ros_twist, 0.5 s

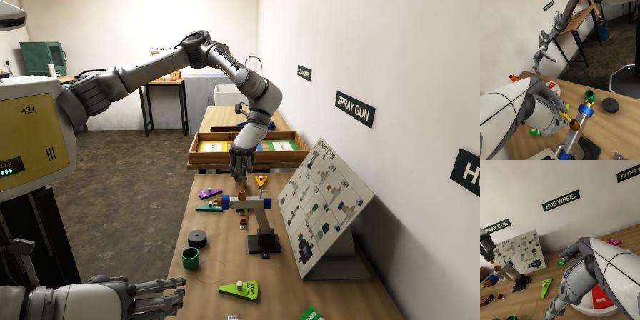R 616 -61 199, -8 84 -53, 97 18 13, 104, tips 9 -10 133, 25 112 135, 7 113 135, -11 113 131. L 603 306 248, -1 1 -100, -1 100 1, 1, tips 17 -41 134, 26 -62 136, 7 -55 134, -12 -46 60. Base. Camera 938 -295 596, -45 80 -40, 87 49 -1

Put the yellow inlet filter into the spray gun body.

right_twist: {linear: {x: 0.000, y: 0.001, z: 0.000}, angular: {x: 0.00, y: 0.00, z: 0.00}}
right_gripper: {position: 0.104}
right_thumb: {thumb_x: 0.000, thumb_y: 0.000, thumb_z: 0.000}
right_index: {index_x: 0.000, index_y: 0.000, index_z: 0.000}
right_middle: {middle_x: 0.000, middle_y: 0.000, middle_z: 0.000}
right_ring: {ring_x: 0.000, ring_y: 0.000, ring_z: 0.000}
left_twist: {linear: {x: 0.000, y: 0.000, z: -0.005}, angular: {x: 0.00, y: 0.00, z: 0.00}}
left_gripper: {position: 0.000}
left_thumb: {thumb_x: 0.000, thumb_y: 0.000, thumb_z: 0.000}
left_index: {index_x: 0.000, index_y: 0.003, index_z: -0.002}
left_middle: {middle_x: 0.000, middle_y: 0.000, middle_z: 0.000}
left_ring: {ring_x: 0.000, ring_y: 0.000, ring_z: 0.000}
cmd_vel: {linear: {x: 0.000, y: 0.000}, angular: {z: 0.000}}
